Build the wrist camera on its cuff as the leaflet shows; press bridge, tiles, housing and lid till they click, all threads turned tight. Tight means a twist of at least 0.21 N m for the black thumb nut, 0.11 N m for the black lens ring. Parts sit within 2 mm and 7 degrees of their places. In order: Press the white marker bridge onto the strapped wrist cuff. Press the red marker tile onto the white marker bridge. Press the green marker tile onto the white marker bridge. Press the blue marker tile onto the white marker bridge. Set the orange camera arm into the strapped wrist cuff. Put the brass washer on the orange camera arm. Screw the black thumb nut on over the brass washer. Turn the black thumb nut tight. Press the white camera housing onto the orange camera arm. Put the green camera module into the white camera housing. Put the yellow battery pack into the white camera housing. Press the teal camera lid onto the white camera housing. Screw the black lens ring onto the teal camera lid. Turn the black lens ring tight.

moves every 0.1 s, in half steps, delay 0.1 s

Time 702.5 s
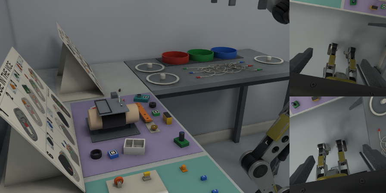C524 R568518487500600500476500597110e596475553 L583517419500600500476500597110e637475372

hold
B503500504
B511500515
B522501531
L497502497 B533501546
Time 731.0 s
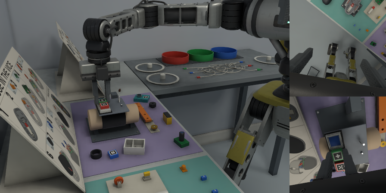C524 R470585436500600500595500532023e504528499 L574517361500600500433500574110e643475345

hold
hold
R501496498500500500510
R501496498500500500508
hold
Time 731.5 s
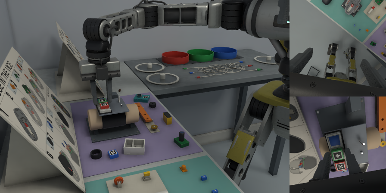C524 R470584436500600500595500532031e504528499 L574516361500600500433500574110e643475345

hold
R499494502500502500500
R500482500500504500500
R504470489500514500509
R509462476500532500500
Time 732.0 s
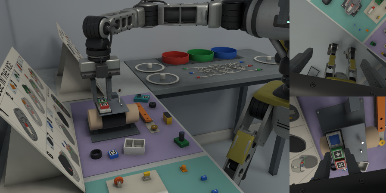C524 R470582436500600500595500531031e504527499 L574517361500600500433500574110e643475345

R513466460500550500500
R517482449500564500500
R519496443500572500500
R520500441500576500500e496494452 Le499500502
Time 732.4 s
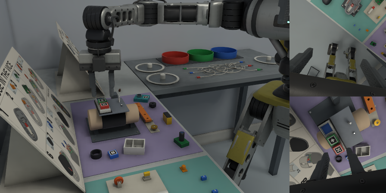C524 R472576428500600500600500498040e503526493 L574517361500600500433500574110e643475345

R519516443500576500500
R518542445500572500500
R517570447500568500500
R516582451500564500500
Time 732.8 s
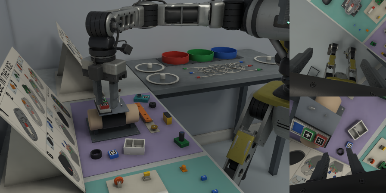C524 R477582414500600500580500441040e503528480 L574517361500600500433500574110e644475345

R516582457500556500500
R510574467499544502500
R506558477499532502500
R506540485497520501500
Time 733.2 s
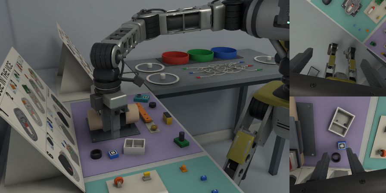C524 R480599406500600501553501415040e504535472 L574517361500600500433500574110e644475345

R504524489498512499500
R501510496
hold
hold
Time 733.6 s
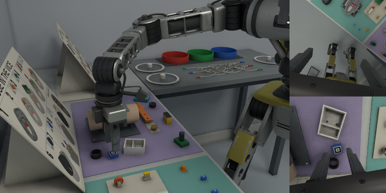C524 R480603404500600500546500411040e504537471 L574517361500600500433500574110e644475345

hold
R498514499500502500500
R498530499500504500500
R500534500
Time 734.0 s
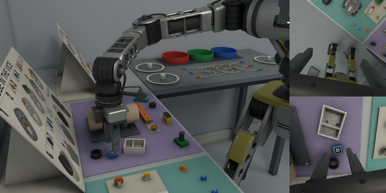C524 R480605404500600500545500411040e505538471 L574517361500600500433500574110e644475345

R500528500
R500518500
R500508500500500500460
hold
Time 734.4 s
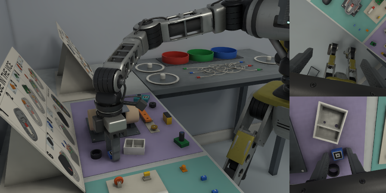C524 R480610404500600500544500410040e505540470 L574517361500600500433500574110e644475345

hold
hold
R500498500
R499488502
R499474504499498502500
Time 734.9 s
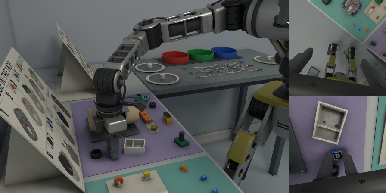C524 R480610404500600500544500410023e505540470 L574517361500600500433500574110e644475345

R497454509500490500500
R494440517500480500500
R490426528500470500500
R489416536500462500500
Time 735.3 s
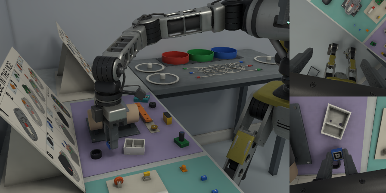C524 R479599407500600500553500415023e503534476 L574517361500600500433500574110e644475345

R487412542501456498500
R485416546503450499500
R483428551502444501500
R481444557500438500500
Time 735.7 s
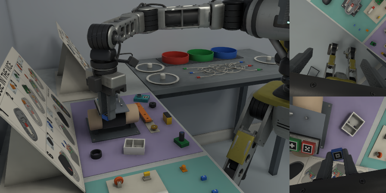C524 R476581416500600500579500439023e503527485 L574517361500600500433500574110e644475345

R478468564501432498500
R477490568501428498500
R477500568500426500500
R480504567500428500500
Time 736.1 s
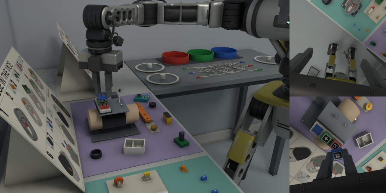C524 R472575430500600500599500485023e504526496 L574517361500600500433500574110e644475345

R480516559502436501500
R484528549502448501500
R490532533500466500500
R494528515500482500500
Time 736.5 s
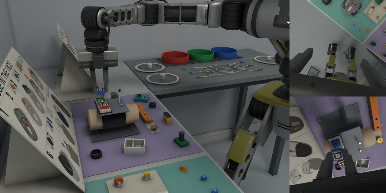C524 R468579442500600500596500527023e506527504 L574517361500600500433500574110e644475345

R499516504
R500506500
hold
hold
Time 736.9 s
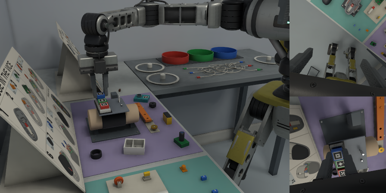C524 R467582443500600500595500532023e506528504 L574517361500600500433500574110e644475345

R500504500
R500508500
R500510500e498494499
R500510500
R500506500
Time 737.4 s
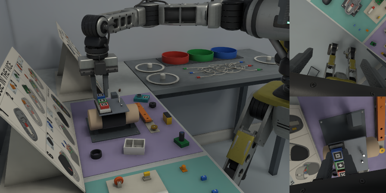C524 R467584443500600501595500532023e506527504 L574517361500600500433500574110e643475346

R500506500
R500510500
R500518500
R499524502
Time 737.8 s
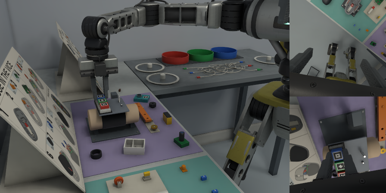C524 R467584443500600500595500532023e506527504 L575516361500600500433500574110e643475346

R499528502
R500528500
hold
hold
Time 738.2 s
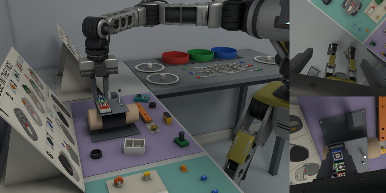C524 R467585443499600500595501532023e506528504 L575516362500600500433500574110e643475346

R500518500
R500508500
R500500500
R500496500
R500494500
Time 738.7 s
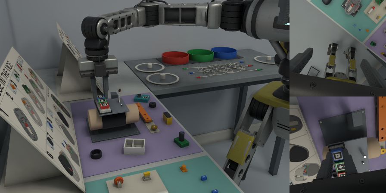C524 R467585443500600501595500532023e506528504 L574517361500600500433500574110e643476346

hold
hold
R500494500500500500510
R500494500500500500508
hold
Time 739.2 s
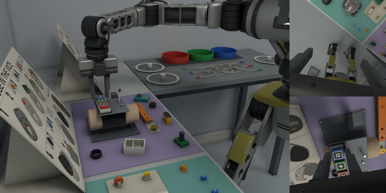C524 R467584443500600500595500532031e506527504 L574516361500600500433500574110e643475346

hold
R502496501
R504484501
R512470509500500500507
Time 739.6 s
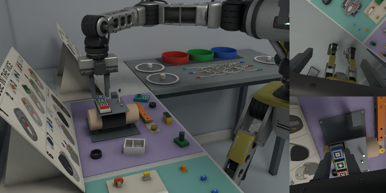C524 R468582443500600500595500532031e506527504 L574517361500600500433500574110e643475346

R529460519
R550468533
R569492545
R579516552
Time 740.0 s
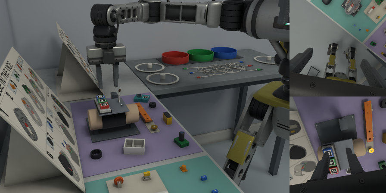C524 R475576448499600500595500532038e508525510 L574517361500600500433500574110e643475346

R582530554
R576546549
R565566543
R550574533
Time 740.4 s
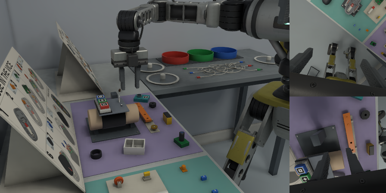C524 R493586460499600500595501532038e518527528 L574516361500600500433500574110e643475346

R536572524
R524558515
R517542511
R511524506
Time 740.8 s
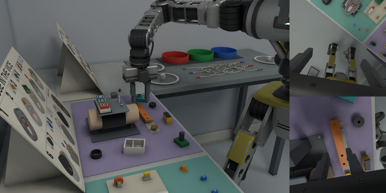C524 R499598464500600500595500532038e520528531 L574517361500600500433500574110e643475346

hold
R500502500
hold
hold
R500516500
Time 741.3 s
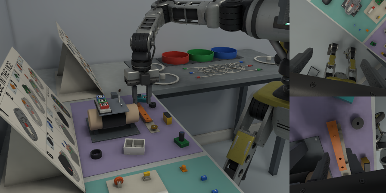C524 R500600464500600500595500532038e521528531 L574517361500600500433500574110e643475346

R501530498
R501532498
R500524500
R502518501
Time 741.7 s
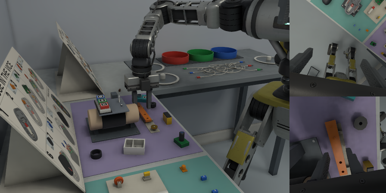C524 R500606464500600501595500532038e520529530 L574517361500600500433500574110e643475346

R500514500
hold
R500504500
R500502500
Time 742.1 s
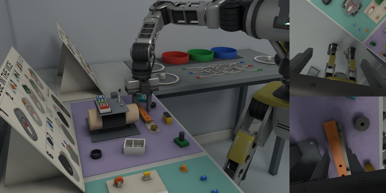C524 R500608464500600500595500532038e519530529 L574517361500600500433500574110e643475346

R500502500498500499462
hold
R500500500500500500500
hold
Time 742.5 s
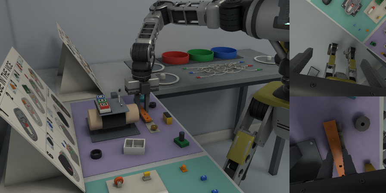C524 R500608464500600500595500532021e519530530 L574517361500600500433500574110e643475346

R500492500
R498480499
R494460498
R491440495
R484422490
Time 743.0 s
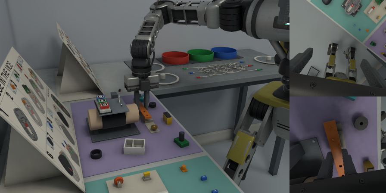C524 R499602464500600500595500532021e520529530 L574517361500600500433500574110e643475346

R480408486
R464410476
R445422463e467488458
R433446456e461488445
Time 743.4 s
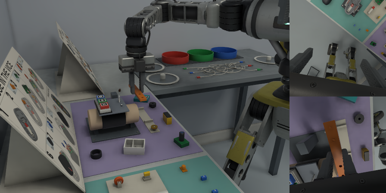C524 R494585461500600500595500532021e519527529 L574516361500600500433500574110e643475346

R435470457e462492446
R450494467
R469512480
R484518492
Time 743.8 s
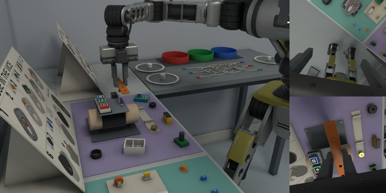C524 R481578451501600500595499532021e511526516 L574517361500600500433500574110e644475345

hold
R498502499
hold
hold
R500506500
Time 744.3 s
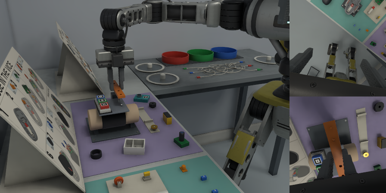C524 R479580451500600500595500532021e511526516 L574517361500600500433500574110e644475345

R501510498500498500500
R501512498
R500512500
R500512500
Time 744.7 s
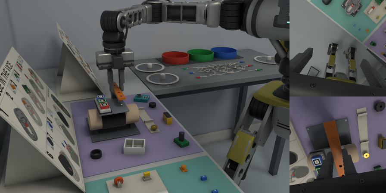C524 R480582451500600500594500533021e510527516 L574517361500600500433500574110e644475345

R500514500
R500516500
R500516500
R500512500
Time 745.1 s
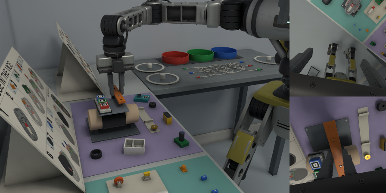C524 R479585451500600500594500533021e510528516 L574517361500600500433500574110e644475345

R500510500
R500510500
R500510500
R500506500
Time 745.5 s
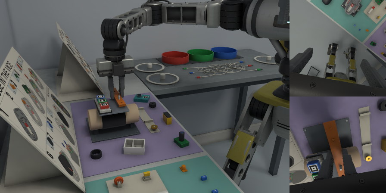C524 R480588451500600500594500533021e510528516 L574517361500600500433500574110e644475345

hold
R500502500
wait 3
R502502501500502500500
hold
hold
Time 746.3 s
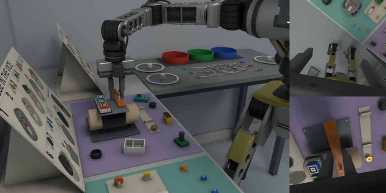C524 R480588451500600500595500532021e510528516 L574517361500600500433500574110e644475345

hold
R500502500500500500510
R500502500500500500508
hold
hold
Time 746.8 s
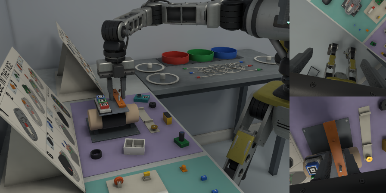C524 R480588451500600500595500532029e510528516 L574517361500600500433500574110e644475345

R500492500
R502480501
R507462498
R515444493500498500500
R539446482500494500509
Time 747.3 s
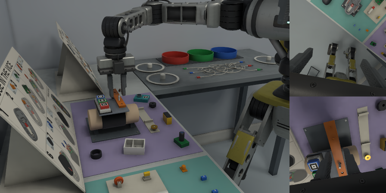C524 R481583450500600500595500532029e511527516 L574517361500600500433500574110e644475345

R569466470500488500500
R587496462500484500500
R591524461500484500500e491500484
R581552464501488498500
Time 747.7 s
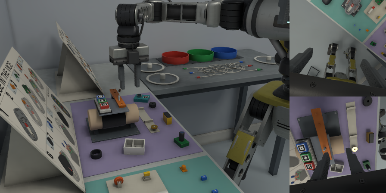C524 R496578444499600500591501541038e510526514 L574517361500600500433500574110e644475345

R564572470501490498500
R546582481501492498500
R529578490
R517564494498498499500
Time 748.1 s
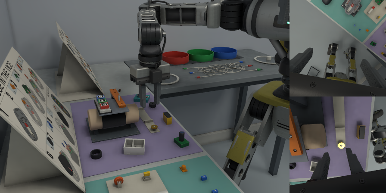C524 R507591439500600501588500547038e508530510 L574517361500600500433500574110e644475345

R510548495
R505528498500498500500
hold
R500502500
